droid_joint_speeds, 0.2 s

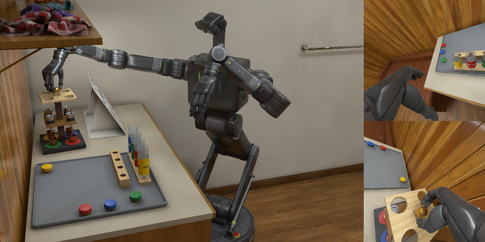R joints 108 62 -77 46 91 -79 -22, 556 -587 1109, 0 0 -100, 100 9 0, 35, tips 14 22 124, 23 72 125, 6 72 125, -10 40 65, -21 39 59. L joints 93 34 -52 105 63 -110 56, 500 149 1135, -1 0 -100, -100 0 1, 96, tips 15 12 123, 21 -106 124, 4 -106 125, -13 -107 122, -28 -104 102. Torso joints 265. Base. Camera 1766 796 1665, -80 -46 -38, -50 86 1

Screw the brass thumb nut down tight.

[0.00, -0.03, 0.00, -0.04, 0.01, -0.03, -0.05, 0.64, 0.000, 0.000, 0.000, 0.000, 0.000, 0.000, 0.000, 0.000, 0.000, 0.000, 0.000, 0.000, 0.000, 0.000, 0.000, 0.00, 0.00, 0.00, 0.00, 0.00, 0.00, 0.00, 0.00, 0.000, 0.000, 0.000, 0.000, 0.000, 0.000, 0.000, 0.000, 0.000, 0.000, 0.000, 0.000, 0.000, 0.000, 0.000, 0.000, 0.000, 0.000, 0.00]
